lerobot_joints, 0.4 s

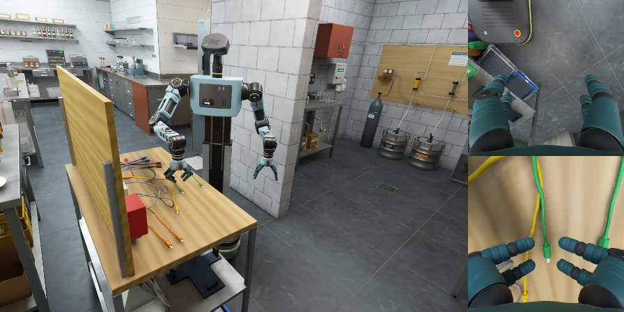R joints 45 18 -52 71 44 -93 -82, 522 -129 894, -2 -1 -100, -50 86 0, 29, tips 19 -21 109, 19 23 109, -19 23 109, -19 -23 109. L joints -29 14 13 121 19 -95 -94, 272 340 834, 0 0 -100, 0 100 0, 112, tips 19 66 131, 19 -66 131, -19 -66 131, -19 66 131. Torso joints 814. Base. Camera 1660 188 1540, -92 -3 -39, -6 100 5
{"right_j1.pos": 45.2, "right_j2.pos": 17.7, "right_j3.pos": -52.2, "right_j4.pos": 70.9, "right_j5.pos": 44.1, "right_j6.pos": -92.9, "right_j7.pos": -82.4, "right_grip.pos": 26, "right_thumb_x.pos": 18.5, "right_thumb_y.pos": -21.4, "right_thumb_z.pos": 108.6, "right_index_x.pos": 18.6, "right_index_y.pos": 23.3, "right_index_z.pos": 109.1, "right_middle_x.pos": -18.6, "right_middle_y.pos": 23.1, "right_middle_z.pos": 109.1, "right_ring_x.pos": -18.6, "right_ring_y.pos": -23.2, "right_ring_z.pos": 109.1, "left_j1.pos": -28.9, "left_j2.pos": 14.2, "left_j3.pos": 13.5, "left_j4.pos": 121.2, "left_j5.pos": 18.6, "left_j6.pos": -94.6, "left_j7.pos": -93.9, "left_grip.pos": 100, "left_thumb_x.pos": 18.6, "left_thumb_y.pos": 66.0, "left_thumb_z.pos": 131.1, "left_index_x.pos": 18.6, "left_index_y.pos": -66.1, "left_index_z.pos": 131.0, "left_middle_x.pos": -18.6, "left_middle_y.pos": -66.1, "left_middle_z.pos": 131.1, "left_ring_x.pos": -18.6, "left_ring_y.pos": 66.0, "left_ring_z.pos": 131.1, "t1.pos": 813.9, "forward.pos": 0.0, "left.pos": 0.0, "turn_left.pos": 0.0}

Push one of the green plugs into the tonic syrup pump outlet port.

{"right_j1.pos": 42.6, "right_j2.pos": 15.6, "right_j3.pos": -53.1, "right_j4.pos": 64.5, "right_j5.pos": 41.9, "right_j6.pos": -87.7, "right_j7.pos": -80.0, "right_grip.pos": 17, "right_thumb_x.pos": 18.5, "right_thumb_y.pos": -18.2, "right_thumb_z.pos": 109.1, "right_index_x.pos": 18.6, "right_index_y.pos": 19.7, "right_index_z.pos": 109.0, "right_middle_x.pos": -18.6, "right_middle_y.pos": 19.6, "right_middle_z.pos": 109.0, "right_ring_x.pos": -18.6, "right_ring_y.pos": -19.7, "right_ring_z.pos": 109.0, "left_j1.pos": -28.9, "left_j2.pos": 14.2, "left_j3.pos": 13.5, "left_j4.pos": 121.2, "left_j5.pos": 18.6, "left_j6.pos": -94.6, "left_j7.pos": -93.9, "left_grip.pos": 100, "left_thumb_x.pos": 18.6, "left_thumb_y.pos": 66.1, "left_thumb_z.pos": 131.0, "left_index_x.pos": 18.6, "left_index_y.pos": -66.1, "left_index_z.pos": 131.0, "left_middle_x.pos": -18.6, "left_middle_y.pos": -66.1, "left_middle_z.pos": 131.0, "left_ring_x.pos": -18.6, "left_ring_y.pos": 66.1, "left_ring_z.pos": 131.0, "t1.pos": 813.9, "forward.pos": 0.1, "left.pos": 0.1, "turn_left.pos": 0.0}
